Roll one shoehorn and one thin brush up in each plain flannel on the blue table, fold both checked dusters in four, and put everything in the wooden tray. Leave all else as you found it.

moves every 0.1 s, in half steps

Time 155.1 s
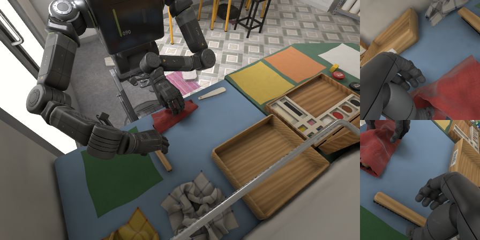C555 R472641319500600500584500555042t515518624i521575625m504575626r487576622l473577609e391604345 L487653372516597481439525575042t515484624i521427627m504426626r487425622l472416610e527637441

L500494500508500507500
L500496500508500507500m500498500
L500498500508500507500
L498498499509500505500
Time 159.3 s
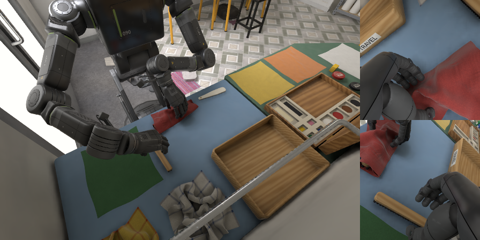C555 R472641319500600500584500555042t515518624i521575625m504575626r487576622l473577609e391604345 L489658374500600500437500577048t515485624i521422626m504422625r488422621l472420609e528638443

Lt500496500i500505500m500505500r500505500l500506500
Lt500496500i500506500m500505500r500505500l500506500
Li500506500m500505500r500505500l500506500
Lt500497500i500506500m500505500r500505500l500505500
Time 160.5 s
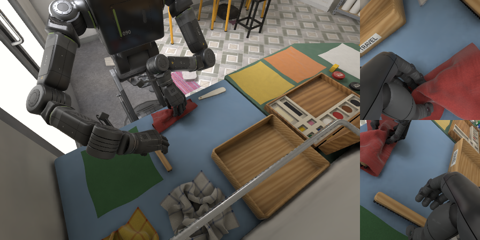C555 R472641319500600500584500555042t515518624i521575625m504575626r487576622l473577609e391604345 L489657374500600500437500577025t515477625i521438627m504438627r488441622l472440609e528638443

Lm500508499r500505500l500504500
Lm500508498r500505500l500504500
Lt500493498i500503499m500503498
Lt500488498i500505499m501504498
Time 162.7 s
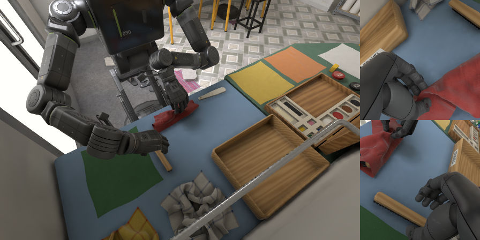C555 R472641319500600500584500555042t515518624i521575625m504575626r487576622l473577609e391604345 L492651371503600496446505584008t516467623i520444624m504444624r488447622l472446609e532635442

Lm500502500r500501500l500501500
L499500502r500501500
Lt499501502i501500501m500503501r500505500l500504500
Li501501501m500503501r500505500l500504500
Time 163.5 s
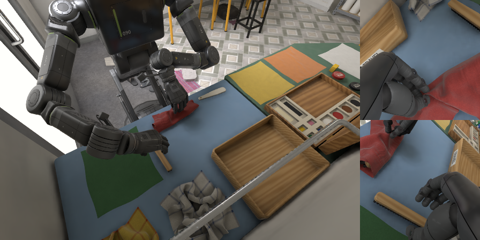C555 R472641319500600500584500555042t515518624i521575625m504575626r487576622l473577609e391604345 L492651371503600496447505584000t515463625i521448626m504451626r488453622l472451609e532635442

Rt500489500i500511500m500511500r500511500l500511500 Lt500494500
L499498502t500493499
Li499502499m500502499
L501498503t501491497i499505498m500503498
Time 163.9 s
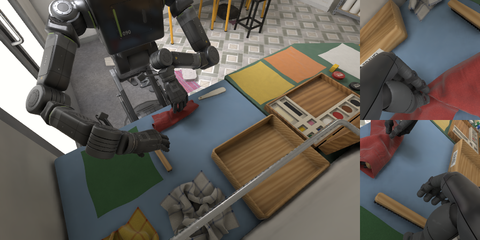C555 R472641319501600501584499555064t515508624i521586625m504586626r487587622l473589609e390605345 L492651372503600496447505584000t515462626i522449626m504452626r488453622l472451609e532635442

R499498510501500498500 L500500506t501494498i499503499m500500499r499497500l500498501
R492498523504498493500 L494506511500498500500t501506499i500491501m500488500r499489501l498488502
R486500533508498488500 L491508514t501520499i500480501m500475500r499470502l499475502
R487502538509496486500 L489506513498496499500t501524499i500475500m501472500r500472500l500474500
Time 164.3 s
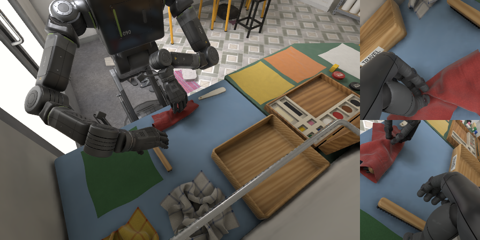C555 R470641323505600504583493555065t515507624i521587625m504586626r487587622l473589609e387607346 L491652373503600496446505584010t515466625i521442627m503441626r486442623l470440611e531636443

R488502536509496486500 L492504512r501480499
R488502536509498486500 L492504512i500488499m501490499r501491498l502492499
R488502536509498486500 L494502511500498500500l501494499
R487502538509496486500 L494502511l501496499
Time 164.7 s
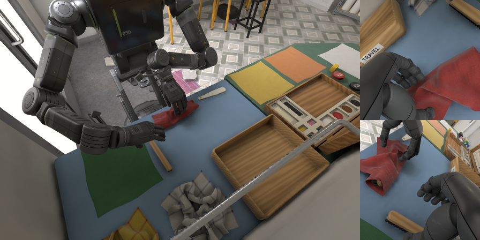C555 R468642331515598511581482556065t515507624i521587625m504586626r487587622l473589609e380611350 L489653375503600496444505583049t515485624i521422626m504421625r487421622l472421610e530637444

R488502536511496487500 L497500509
R488502536511498487500 L497498508
R488502536508498488500 L500496506499498502500
R487502538508498488500 L498494506
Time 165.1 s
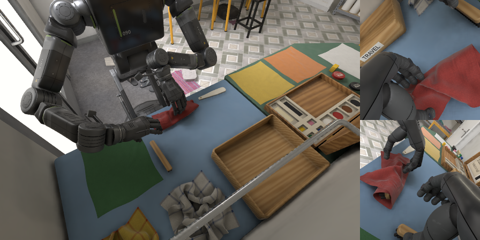C555 R465643338524595518577470556065t515507624i521587625m504586626r487587622l473589609e373615353 L488653376503600496444505583050t515486624i521421626m504421625r487420622l472418609e530637444

R488502536509498486500 L498490506500500500500
R488502536509496486500 L499484504
R492500529508496490500 L501486503
R497500516 L501492503
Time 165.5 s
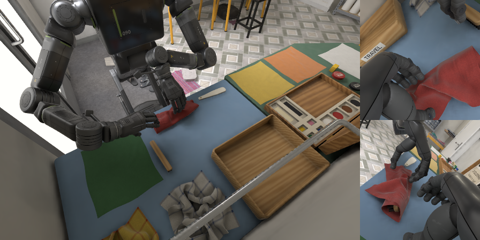C555 R463643344531592524573461556065t515507624i521587625m504586626r487587622l473589609e368618357 L488651376503600496444505583050t515486624i521421626m504421625r487420622l472418609e529637443

hold
hold
R499498504504500495500 L508480503502498501500t500502500i500498499m500498500r500498500l500497500e508488490
R497500508508500490500 L517464506t500508500i500492499m500492500r500492500l500492500e529466476
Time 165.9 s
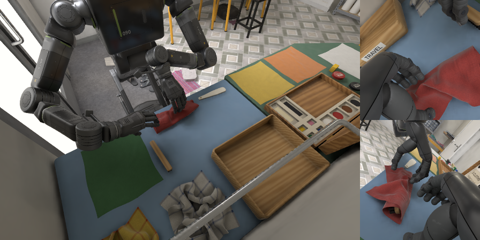C555 R463643345533591526572458555065t515507624i521587625m504586626r487587622l473589609e368619358 L488650377503600496443505582051t515486624i521420626m504420625r487420622l472418609e530636442

R498506512512498485500 L530468510501494503500t500512500i500488500m500488500r500488500l500488498e546460484
R501508515513498481500 L545484517503492503500e549470506
R502510518515498480500 L557494526505492504500e545484530
R502514518515498480500 L566498531503492503500e544490545
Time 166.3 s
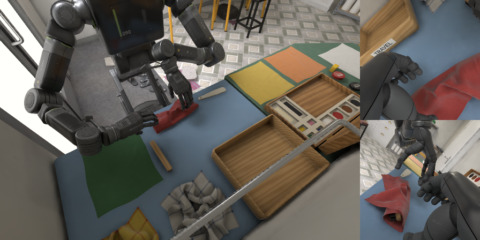C555 R463645348544583534565444551065t515507624i521587625m504586626r487587622l473589609e367623362 L496646380501600498439502580073t515497624i521409626m504409625r487408622l473409609e539630443

R504516518515500482500e502524520 L565502533504490501500e541494552
R507520517515500482500e506524519 L561504532502492501500
R511522517513500481500 L550514526502494501500
R513524517512500483500 L539528522500496500500
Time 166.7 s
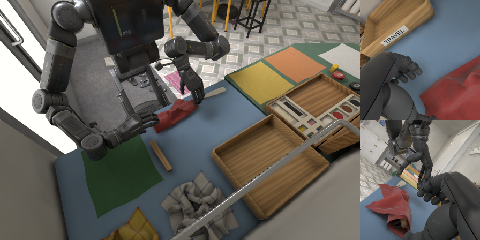C555 R465649352554572543557431545065t515507624i521587625m504586626r487587622l473589609e368629366 L509647386500600500435500576074t515498624i521409626m504409625r487408622l473409609e547629454

R512520515509500486500 L526530515
R507516511507500492500 L516528510500498500500
R504508506 L507516504
hold
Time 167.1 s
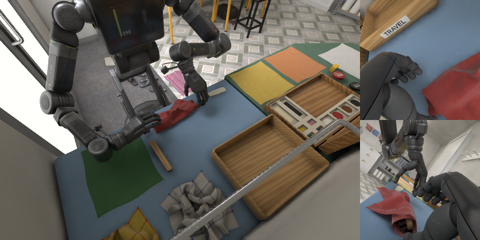C555 R466652354559566547552425541065t515507624i521587625m504586626r487587622l473589609e371632369 L513653388500600500434500575074t515498624i521409626m504409625r487408622l473409609e549630461

hold
hold
L499508502500498500500
L497520501500494500500
L495526502
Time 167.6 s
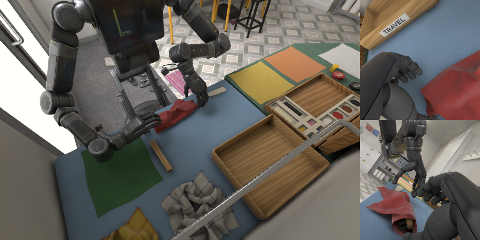C555 R467652354559566547552425541065t515507624i521587625m504586626r487587622l473589609e371632369 L513654388500600500433500574074t515498624i521409626m504409625r487408622l473409609e548630461

L496526501500496500500
L497526501
L497524501
L499514502
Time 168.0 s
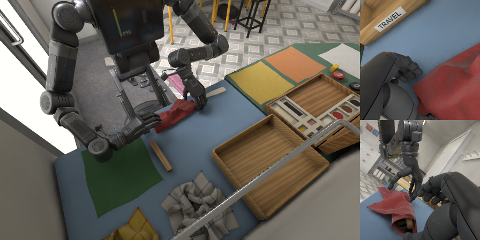C555 R466652354559566547552425541065t515507624i521587625m504586626r487587622l473589609e371632369 L512661388500600500431500573074t515498624i521409626m504409625r487408622l473409609e546632463

hold
hold
Lt500495500i500501499m500503500r500503500l500503501
Lt500493500i500507499m500505500r500505500l500505501
Lt500493500i500504500r500505500l499504500
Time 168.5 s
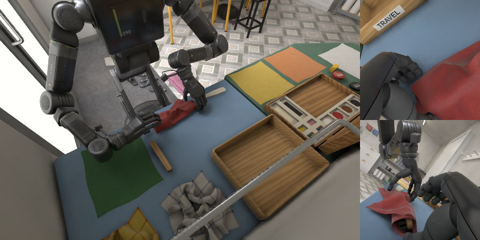C555 R466652354559566547552425541065t515507624i521587625m504586626r487587622l473589609e371632369 L512661388500600500431500573069t515494624i521411625m504411625r487411622l473413610e546633463

L499500502t500494500i500506500m500505500r500505500l499501499
Li500504500m500505500r500505500l499498499
Lt500496500m500501500r500506500l499500498
Lt500492500i500505500m500502500r500506500l499501498
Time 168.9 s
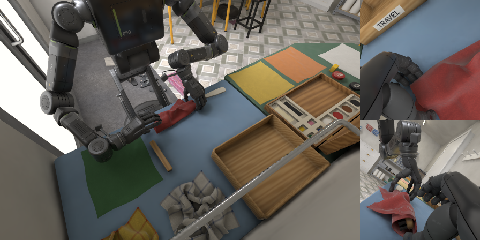C555 R466652354559566547552425541065t515507624i521587625m504586626r487587622l473589609e371632369 L511661388500600500431500573058t515489624i521417625m504415625r487416622l473417611e546633463

Lt499500500i500501500m499502500r500501500l500502499
Lt500502500m499503500r500498500l500497499
hold
Lm500502500
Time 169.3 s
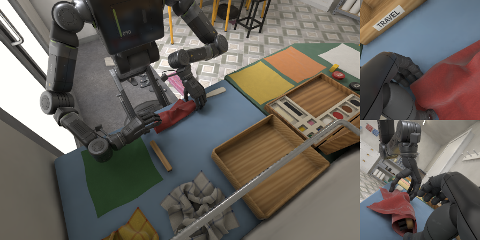C555 R466652354559566547552425541065t515507624i521587625m504586626r487587622l473589609e371632369 L511661388500600500431500573055t515488624i521418625m504417625r487417622l473416609e546633463

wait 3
Lm500501501
L500500500
hold
hold
Lm501500500
hold
hold
Lt500495500i500505500m500505500r500505500l500505500
hold
Lt500495500i500505500r500505500l500505500
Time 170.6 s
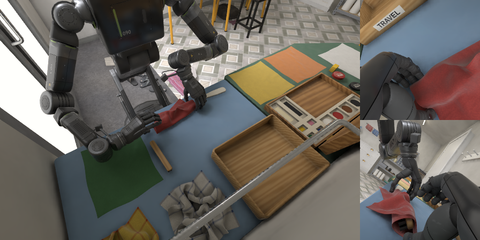C555 R466652354559566547552425541065t515507624i521587625m504586626r487587622l473589609e371632369 L511661388500600500431500573049t515486624i521421625m504421625r487420622l473419609e546633463

Lt500499500i500500501m500501500r500506500l500505500
Lt500495500i500502500m500501500r500506500l500505500
Lt500490499i500504500m500503500
Lt500488498i500506499l500502500
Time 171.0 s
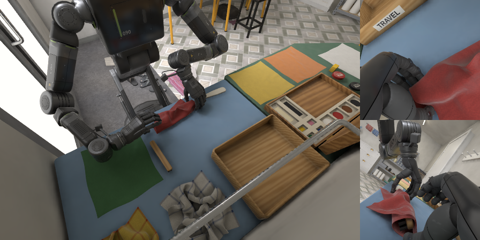C555 R466652354559566547552425541065t515507624i521587625m504586626r487587622l473589609e371632369 L511661388500600500431500573042t515480624i521424625m504423625r487427622l473425609e546633463

L502500501500500500500t500490498i500506499m500504499r500503500l500503500
Lt500496500i500505500m500504500r500504500l500504500
Lt500500501r500504500l500504500
L499500502t500503501i500501500r500503500l500503500
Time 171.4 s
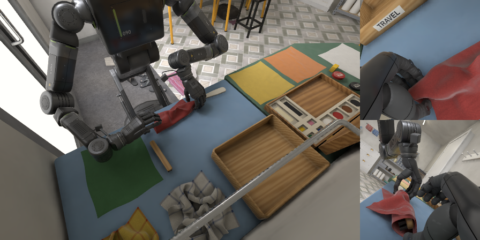C555 R466652354559566547552425541065t515507624i521587625m504586626r487587622l473589609e371632369 L512661388500600500431500573029t515472623i521429625m504428625r487431622l472429609e546633463

Lt500502501i500502500m500502500r500503500l500503500
Lt500499500i500503500m500502500r500503500l500503500
Lt500494499i500505499m500503499
Lt501491498i500506499m500503499l500502500
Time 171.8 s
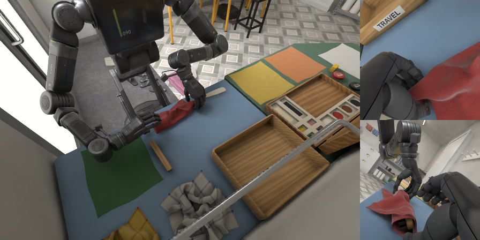C555 R466652354559566547552425541065t515507624i521587625m504586626r487587622l473589609e371632369 L512661388500600500431500573028t515473624i521430625m504430625r487434622l472432609e546633463

Li500506499m500503499r500501500
Lt500496499r500502500l500502500
Lt500501500i500501500m500501500
Lt499503502m500501501r500502500l500502500
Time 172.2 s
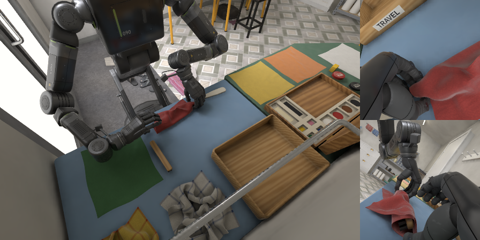C555 R466652354559566547552425541065t515507624i521587625m504586626r487587622l473589609e371632369 L511662388500600500431500573018t516466622i521435624m504433624r487436622l472434609e546633463

Lt499505502i500499501m500500501
Lt500502501m500501501r500501500
Lt500496499i500503500m500503500r500502500l500502500
Lt501492498i500505499m500504499r500502500
Lr500502500l500502500
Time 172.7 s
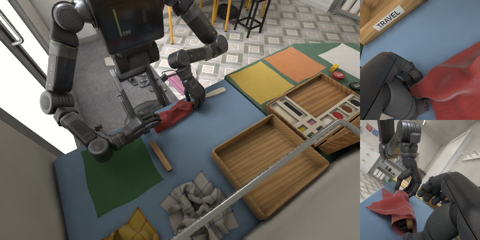C555 R466652354559566547552425541065t515507624i521587625m504586626r487587622l473589609e371632369 L511662388500600500431500573015t516466623i521436625m504435625r487438622l472436609e546633463

Lt500494498i500504499m500503499r500502500l500502500
Lt500497500m500502500
Lt500499500
Lt500501500i500501500r500501500l500501500
Lt499502501r500502500l500502500
Lt500498500i500503500m500502500
Lt500496499
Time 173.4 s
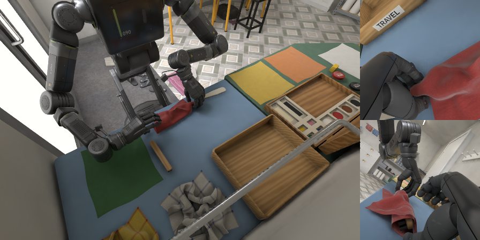C555 R466652354559566547552425541065t515507624i521587625m504586626r487587622l473589609e371632369 L511662388500600500431500573010t516463623i521439624m504438624r487442622l472440609e546633463

Lt500495499i499504500m500502500r500501500
Lt500495498m500502499r500501500l501501500
hold
Lt500496499i500503499m500503500r500502500l500502500
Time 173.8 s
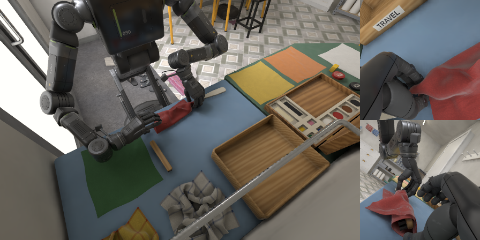C555 R466652354559566547552425541065t515507624i521587625m504586626r487587622l473589609e371632369 L511661388500600500431500573005t516461622i521441625m504440625r487443622l472442609e546633463

hold
Lm500502500l500501500
Lt500495499i500504499m500502499r500501500l500501500
hold
Lm500503499
Lr500501500l500501500
hold
Lt500495498
hold
R502498505501500498500
R508498509 Li500505499
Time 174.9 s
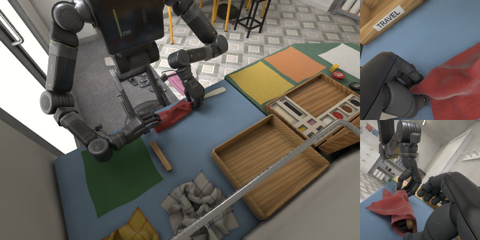C555 R466652354559566547552425541065t515507624i521587625m504586626r487587622l473589609e371632369 L511661388500600500431500573004t516460622i521442625m504441625r487446622l472444609e546633463

R513498511
R516498514501500498500
R516498514
R518498515
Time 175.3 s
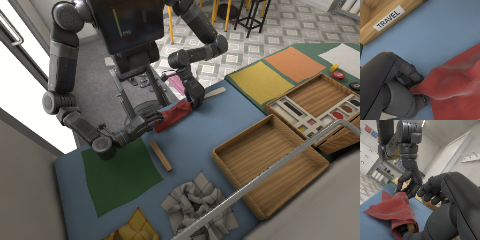C555 R469652356560565547551424540065t515507624i521587625m504586626r487587622l473589609e372634370 L511661388500600500431500573004t516460622i521442625m504441625r487446622l472444609e546633463

R518498515
R518498515
R518500515
R516500514
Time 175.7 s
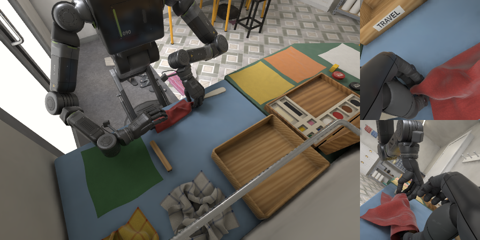C555 R473652359560565547550424540065t515507624i521587625m504586626r487587622l473589609e374635370 L511661388500600500431500573004t516460622i521442625m504441625r487446622l472444609e546633463

R513498511
R510498508
R507498504
hold
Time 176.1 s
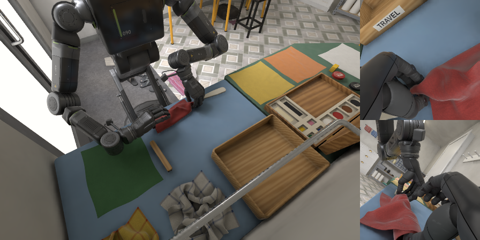C555 R475652361560565547551424540065t515507624i521587625m504586626r487587622l473589609e375636371 L511661388500600500431500573004t516460622i521442625m504441625r487446622l472444609e546633463

hold
R501498503
R504498506503500499500
R508500507
